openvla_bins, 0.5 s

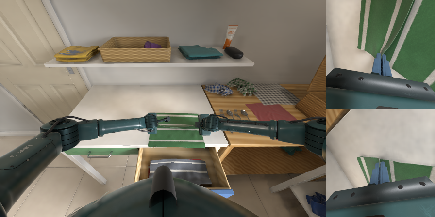R 221 105 718, 1 18 98, 1 98 -18, 2. L -60 97 722, -1 17 99, 1 99 -17, 2. Base. Head 0 43. Camera 1404, 0 -73 -68

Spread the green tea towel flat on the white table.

129 131 127 130 127 129 0 128 134 125 128 128 128 1 128 128 128 128 128
